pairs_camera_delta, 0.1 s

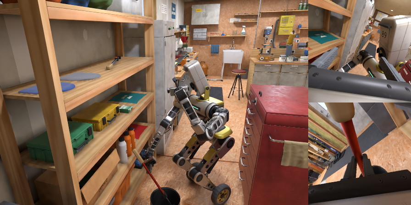R -41 545 1602, 0 53 -85, -81 49 31, 17. L 158 -102 1403, 0 -28 96, 99 -14 -4, 110. Camera 1539, -2 -94 -34

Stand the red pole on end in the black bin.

R: position x=+1 y=+20 z=+6 rotation rx=-0.2 ry=+0.0 rz=-0.1 grip=-17 | L: position x=+1 y=+20 z=+7
